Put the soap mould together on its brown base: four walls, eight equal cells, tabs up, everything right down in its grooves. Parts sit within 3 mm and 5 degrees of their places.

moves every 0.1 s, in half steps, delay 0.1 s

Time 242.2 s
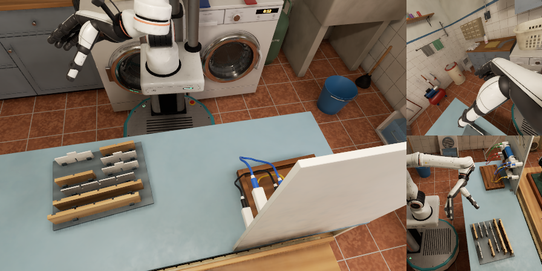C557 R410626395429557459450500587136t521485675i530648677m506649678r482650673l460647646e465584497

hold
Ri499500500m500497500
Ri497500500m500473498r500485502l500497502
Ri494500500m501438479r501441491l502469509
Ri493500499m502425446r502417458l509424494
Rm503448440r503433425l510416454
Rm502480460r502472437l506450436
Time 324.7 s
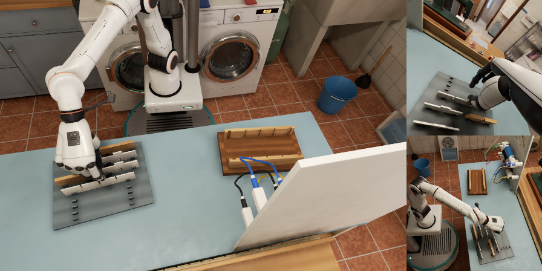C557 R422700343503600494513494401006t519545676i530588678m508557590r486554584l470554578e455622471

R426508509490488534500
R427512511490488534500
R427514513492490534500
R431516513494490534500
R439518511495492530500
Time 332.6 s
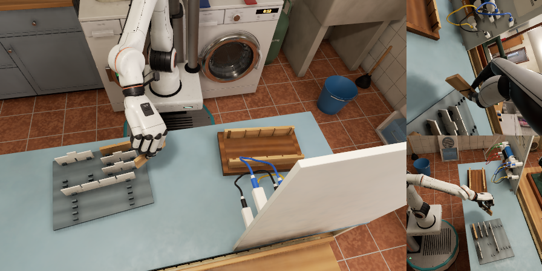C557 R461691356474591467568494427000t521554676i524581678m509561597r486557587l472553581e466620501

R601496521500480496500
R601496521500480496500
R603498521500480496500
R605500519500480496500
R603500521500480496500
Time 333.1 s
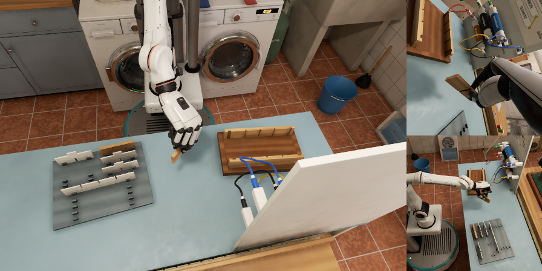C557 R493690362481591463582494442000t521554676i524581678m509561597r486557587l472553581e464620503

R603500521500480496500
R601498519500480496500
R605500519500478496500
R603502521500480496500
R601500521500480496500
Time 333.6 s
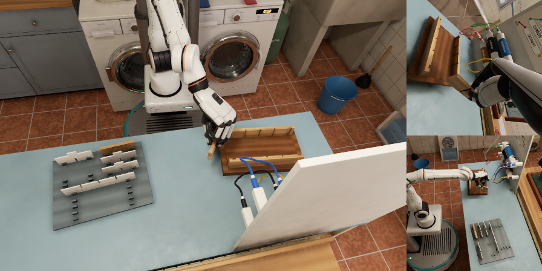C557 R522690367489591460591493459000t521554676i524581678m509561597r486557587l472553581e463620499

R603500521500480496500
R603502519498480496500
R603504519498480496500
R603502519500480496500
R603504519500480496500
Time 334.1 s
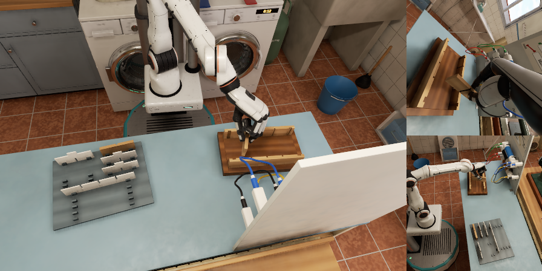C557 R548691371495591459596493473000t521554676i524581678m509561597r486557587l472553581e467619490

R601506517498480496500
R603506517498480496500
R601508517500480496500
R597508516500480494500
R591510514498482494500
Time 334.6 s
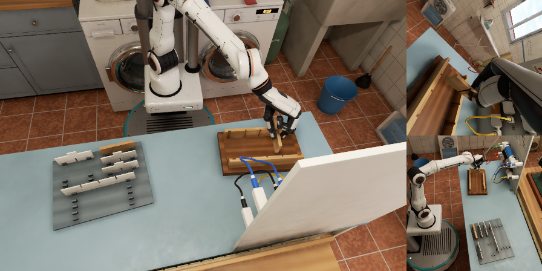C557 R580693376504591459599493493000t521554676i524581678m509561597r486557587l472553581e477621479

R584514512498484496500
R570516509500486496500
R546516506500490496500
R524512503
R508506500
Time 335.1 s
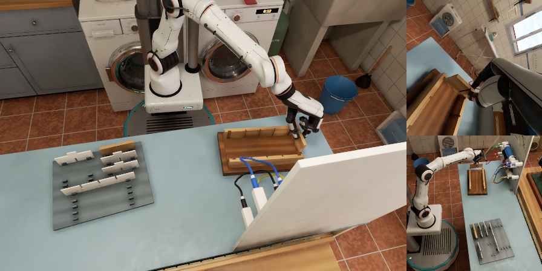C557 R600697379510591459599491506000t521554676i524581678m509561597r486557587l472553581e487625471

hold
R498498502500498498500
hold
hold
hold
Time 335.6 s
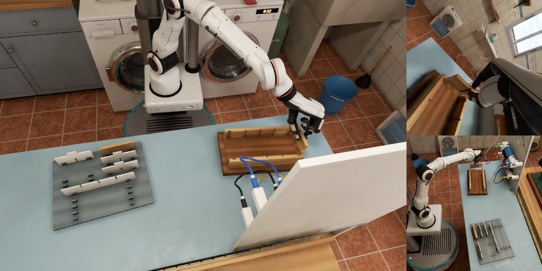C557 R602699379512591459599490508000t521554676i524581678m509561597r486557587l472553581e488625470

hold
R496496500
hold
hold
R496498502
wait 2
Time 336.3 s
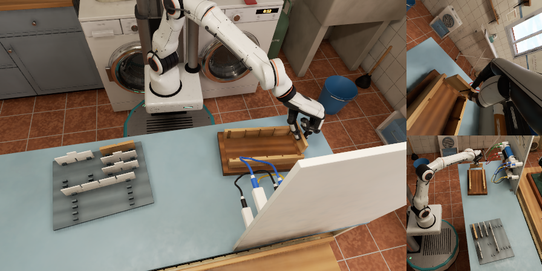C557 R601699379512591459599490508000t521554676i524581678m509561597r486557587l472553581e488625470

R498500500500502500500
R498504500502506500500
R498508500502508500500
R498508500502508500500
R498508500502508500500
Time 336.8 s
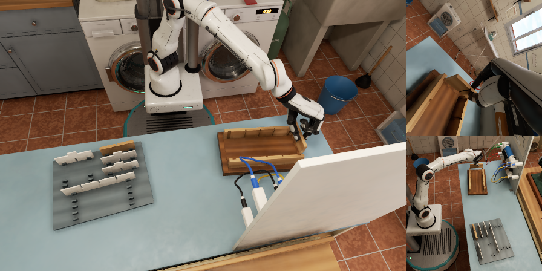C557 R601700379511591460599490504000t521554676i524581678m509561597r486557587l472553581e488625470

R498506502
R498506502
R498506502
R498506502
R498508502
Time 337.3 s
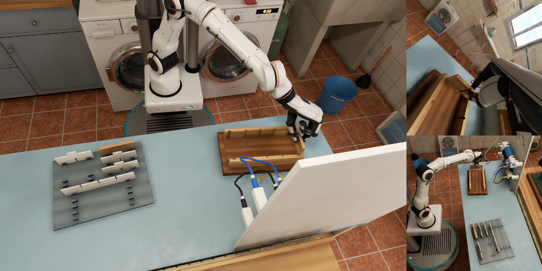C557 R601703379509591460600490500000t521554676i524581678m509561597r486557587l472553581e488625470

R498508500
R498510500
R496508502
R496508502
R498508502
